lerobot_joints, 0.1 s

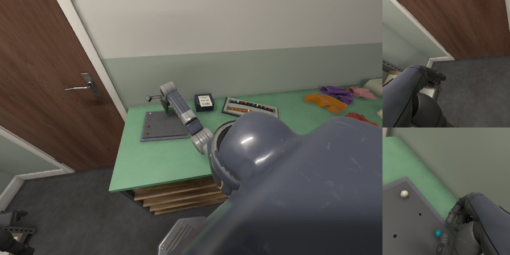R joints 36 49 -24 62 11 -71 12, 632 -444 46, 0 0 -100, 90 -44 -1, 6, tips 17 32 106, 18 63 108, 6 43 74, -10 40 66, -21 39 60. L joints 60 54 -67 124 40 -98 38, 442 220 150, 0 0 -100, -100 0 0, 96, tips 15 12 123, 21 -106 124, 4 -106 125, -13 -107 122, -28 -104 102. Torso joints 558. Base. Head -50 48. Camera 85 -60 597, 43 -51 -75, -76 -65 0
{"right_j1.pos": 36.3, "right_j2.pos": 48.9, "right_j3.pos": -23.7, "right_j4.pos": 61.8, "right_j5.pos": 11.2, "right_j6.pos": -71.2, "right_j7.pos": 11.9, "right_grip.pos": 6, "right_thumb_x.pos": 17.3, "right_thumb_y.pos": 31.9, "right_thumb_z.pos": 106.1, "right_index_x.pos": 17.8, "right_index_y.pos": 62.7, "right_index_z.pos": 107.7, "right_middle_x.pos": 6.3, "right_middle_y.pos": 43.3, "right_middle_z.pos": 74.2, "right_ring_x.pos": -9.8, "right_ring_y.pos": 40.2, "right_ring_z.pos": 65.7, "right_little_x.pos": -21.4, "right_little_y.pos": 38.7, "right_little_z.pos": 59.6, "left_j1.pos": 60.3, "left_j2.pos": 53.8, "left_j3.pos": -67.3, "left_j4.pos": 124.0, "left_j5.pos": 39.9, "left_j6.pos": -98.5, "left_j7.pos": 37.8, "left_grip.pos": 100, "left_thumb_x.pos": 15.0, "left_thumb_y.pos": 12.0, "left_thumb_z.pos": 123.1, "left_index_x.pos": 21.1, "left_index_y.pos": -105.7, "left_index_z.pos": 124.2, "left_middle_x.pos": 4.0, "left_middle_y.pos": -106.2, "left_middle_z.pos": 125.3, "left_ring_x.pos": -12.5, "left_ring_y.pos": -106.9, "left_ring_z.pos": 121.5, "left_little_x.pos": -28.1, "left_little_y.pos": -104.4, "left_little_z.pos": 102.2, "t1.pos": 558.1, "forward.pos": 0.0, "left.pos": 0.0, "turn_left.pos": 0.0, "pan.pos": -49.7, "tilt.pos": 48.2}

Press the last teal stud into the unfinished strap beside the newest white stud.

{"right_j1.pos": 36.3, "right_j2.pos": 48.1, "right_j3.pos": -23.8, "right_j4.pos": 61.5, "right_j5.pos": 10.9, "right_j6.pos": -70.0, "right_j7.pos": 12.0, "right_grip.pos": 7, "right_thumb_x.pos": 16.7, "right_thumb_y.pos": 32.3, "right_thumb_z.pos": 106.2, "right_index_x.pos": 17.7, "right_index_y.pos": 61.8, "right_index_z.pos": 107.6, "right_middle_x.pos": 6.2, "right_middle_y.pos": 43.3, "right_middle_z.pos": 73.7, "right_ring_x.pos": -9.9, "right_ring_y.pos": 40.2, "right_ring_z.pos": 64.8, "right_little_x.pos": -21.2, "right_little_y.pos": 38.7, "right_little_z.pos": 59.8, "left_j1.pos": 60.4, "left_j2.pos": 53.8, "left_j3.pos": -67.3, "left_j4.pos": 123.9, "left_j5.pos": 39.8, "left_j6.pos": -98.4, "left_j7.pos": 37.7, "left_grip.pos": 100, "left_thumb_x.pos": 15.0, "left_thumb_y.pos": 12.0, "left_thumb_z.pos": 123.1, "left_index_x.pos": 21.1, "left_index_y.pos": -105.7, "left_index_z.pos": 124.2, "left_middle_x.pos": 4.0, "left_middle_y.pos": -106.2, "left_middle_z.pos": 125.3, "left_ring_x.pos": -12.5, "left_ring_y.pos": -106.9, "left_ring_z.pos": 121.5, "left_little_x.pos": -28.1, "left_little_y.pos": -104.4, "left_little_z.pos": 102.2, "t1.pos": 558.2, "forward.pos": -0.1, "left.pos": -0.1, "turn_left.pos": 0.0, "pan.pos": -49.6, "tilt.pos": 48.2}
